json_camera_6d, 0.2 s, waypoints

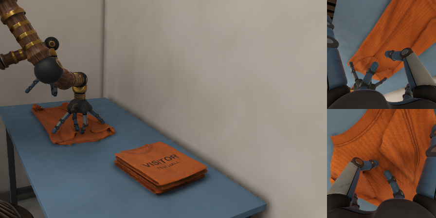R -463 114 1768, -7 95 29, -65 -27 71, 30, tips 0 -25 179, 146 0 157, 0 24 178, -146 0 158. L -643 -95 1882, -1 98 18, -47 -16 87, 35, tips 0 27 179, 146 0 158, 0 -28 179, -146 0 157. Base. Camera 1489, 7 -95 -30
{"right": {"position": [-0.463, 0.114, 1.768], "rotation": [-0.756, 0.138, -0.640, -0.650, -0.268, 0.711], "gripper": 0.030, "thumb": [0.000, -0.025, 0.179], "index": [0.146, 0.000, 0.157], "middle": [0.000, 0.024, 0.178], "ring": [-0.146, 0.000, 0.158]}, "left": {"position": [-0.643, -0.095, 1.882], "rotation": [-0.885, 0.074, -0.461, -0.466, -0.165, 0.869], "gripper": 0.035, "thumb": [0.000, 0.027, 0.179], "index": [0.146, 0.000, 0.158], "middle": [0.000, -0.028, 0.179], "ring": [-0.146, 0.000, 0.157]}, "base": [0.000, 0.000, 0.000]}

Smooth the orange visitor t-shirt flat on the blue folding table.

{"right": {"position": [-0.463, 0.117, 1.769], "rotation": [-0.756, 0.138, -0.640, -0.650, -0.268, 0.711], "gripper": 0.030, "thumb": [0.000, -0.025, 0.179], "index": [0.146, 0.000, 0.157], "middle": [0.000, 0.025, 0.179], "ring": [-0.146, 0.000, 0.157]}, "left": {"position": [-0.643, -0.095, 1.881], "rotation": [-0.885, 0.074, -0.461, -0.466, -0.165, 0.869], "gripper": 0.035, "thumb": [0.000, 0.027, 0.179], "index": [0.146, 0.000, 0.158], "middle": [0.000, -0.028, 0.179], "ring": [-0.145, 0.000, 0.158]}, "base": [0.000, 0.000, 0.000]}
